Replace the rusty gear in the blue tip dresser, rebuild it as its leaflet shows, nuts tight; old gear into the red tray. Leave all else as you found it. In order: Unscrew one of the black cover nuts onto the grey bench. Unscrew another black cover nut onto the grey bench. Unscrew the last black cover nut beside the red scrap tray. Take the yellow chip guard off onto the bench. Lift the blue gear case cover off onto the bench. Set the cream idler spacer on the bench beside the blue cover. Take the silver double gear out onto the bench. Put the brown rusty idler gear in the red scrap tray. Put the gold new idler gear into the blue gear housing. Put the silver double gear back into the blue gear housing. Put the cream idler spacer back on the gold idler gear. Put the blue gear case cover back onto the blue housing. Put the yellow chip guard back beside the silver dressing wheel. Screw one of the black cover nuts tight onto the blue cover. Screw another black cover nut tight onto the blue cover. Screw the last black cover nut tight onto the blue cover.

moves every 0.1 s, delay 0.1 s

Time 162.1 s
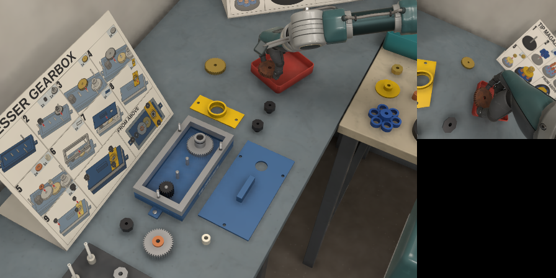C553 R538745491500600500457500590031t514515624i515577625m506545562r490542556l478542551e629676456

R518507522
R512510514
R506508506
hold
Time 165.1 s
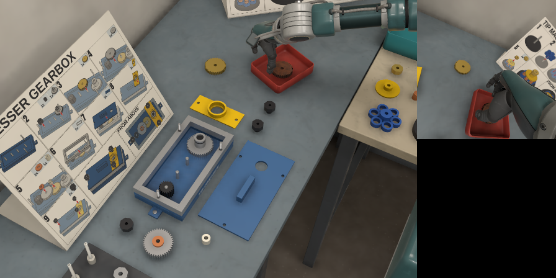C553 R530748499500600500457500590041t515508624i515585625m506544573r490540564l478540557e622677458

R451499507e451503504
R456499511l500500501e454502501
R462501512e457504499
R473508511e468506497
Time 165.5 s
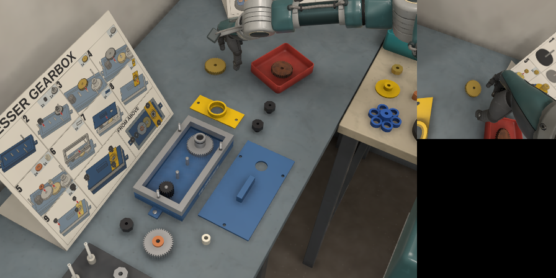C553 R510748503501600500457500590041t515508624i515585625m506544574r490540566l478540558e602678460

R482514507l501499501
R492513503
R497509500
hold
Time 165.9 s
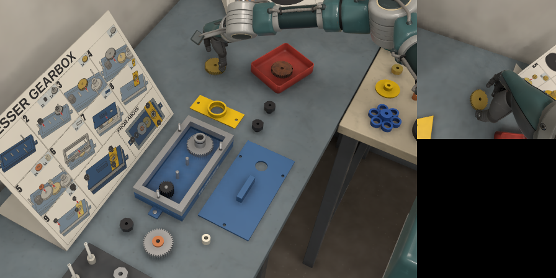C553 R503754507500600500457500590041t515508624i515585625m506544574r490540566l479539559e591680459

hold
hold
hold
R501499499
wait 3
R501505498
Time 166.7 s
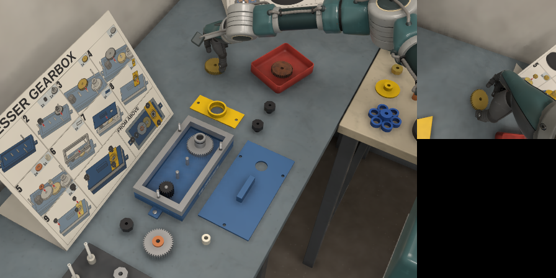C553 R504754507500600501457500590041t515508624i515585625m506544574r490540566l479539560e591681459

R501511499
R501514499
R501512498
R501506498
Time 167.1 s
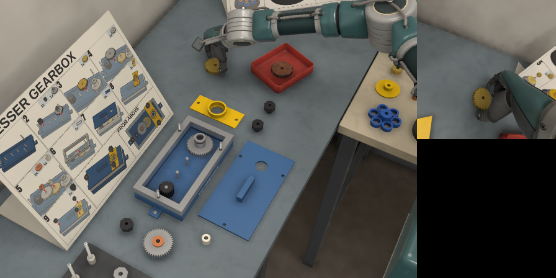C553 R504759507500600500457500590041t515508624i515585625m506544574r490540566l479539560e590683458

Rt500501500
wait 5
R500501498t500505500i500494500
R500500498
hold
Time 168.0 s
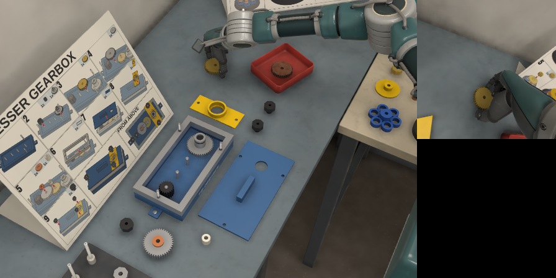C553 R504760507500600500457500590041t515508624i515585625m506544574r490540566l479539560e589683458

Rt500504500i500495500
Ri500495500
Rt500504500i500495500
Rt500504500i501500500
Rt500505500
Rt501502500i501497500
Rt501506499i501492499m500500499r500500499l500500499
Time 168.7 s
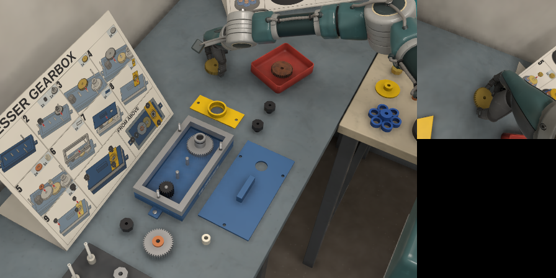C553 R504760507500600500457500590032t515513624i515578625m506543574r490540566l479539559e589683458

Rt501511499i501488499m500500497r500500497l500500497
Rt501512499i501488499l501500497
Rt501513499m500500497r500500497
Ri501488498m500500497r500500497l501501498
Rm500500497l500500498
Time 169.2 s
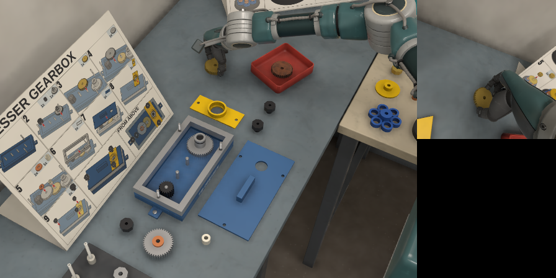C553 R504759507500600501457499590030t515515624i515576626m506544570r491540562l479539556e590683458

Rm500500497r500500497l500500498
R501500498m500500497r500500497l500500498
R501499498
Rm500500497r499501498l500501498
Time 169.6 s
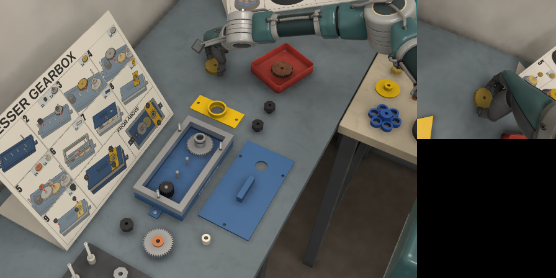C553 R504759507500600501457500590030t515515624i515576625m506544567r491540559l479540554e590683458

hold
R501497498
R501496498t500512498m500501498r500501499l500501499
R500492499
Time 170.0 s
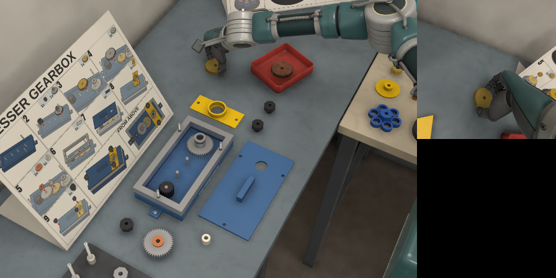C553 R504759507500600500457500590030t515515624i515576625m506544564r490541558l479540552e590683458

R500486498
R503477494r500501499l500501499
R507469488
R515472477e523486503
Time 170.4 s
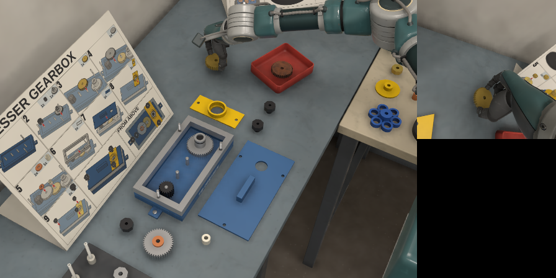C553 R504753505500600501457500590030t515515624i515576625m506545563r490542556l478542551e592681459

R519479465e526487503
R516486454
R509490448
R500490445
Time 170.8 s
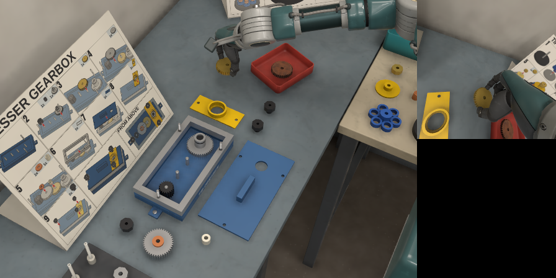C553 R511745490500600501457499590030t515515624i515576625m506545563r490542556l478542551e602676460

R493492444
R486494445
R482495446e474497499
R480494447e468497497
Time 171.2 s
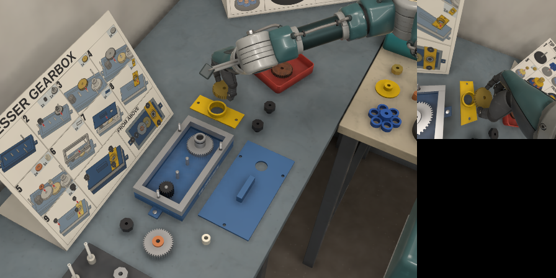C553 R507742467500600501457499590030t515515624i515576625m506545563r490542556l478542551e600676460

R478494447e463499495
R477495448e461500493
R476495450e458499490
R476495454
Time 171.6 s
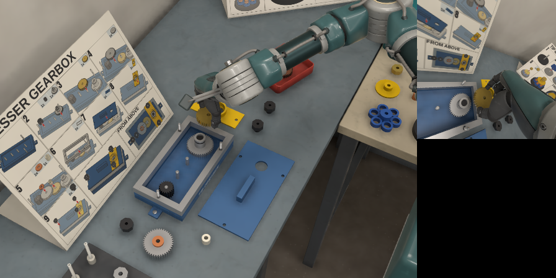C553 R497740445500600500457500590030t515515624i515576625m506545563r490542556l478542551e585675458

R478497458
R482503464
R486510471
R492518484
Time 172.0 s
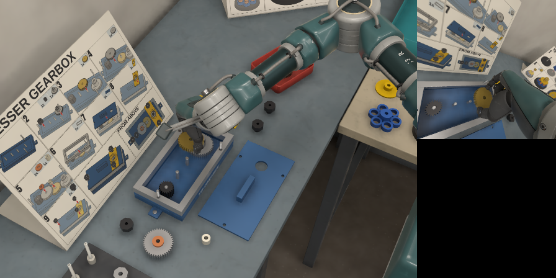C553 R488740429500600500457500590030t515515624i515576625m506545563r490542556l478542551e569676453

R498523494e495510497
R501516499e499506499
Re500501500
hold
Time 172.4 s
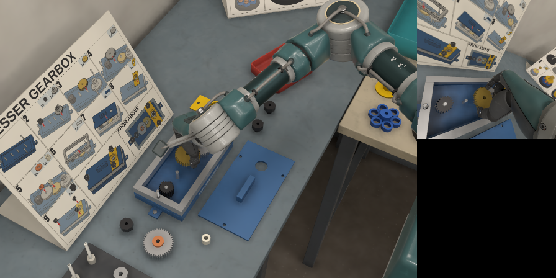C553 R487748426500600500457500590030t515515624i515576625m506545563r490542556l478542551e564680450

hold
hold
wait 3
R500500499500499500500
R500500499500498500500
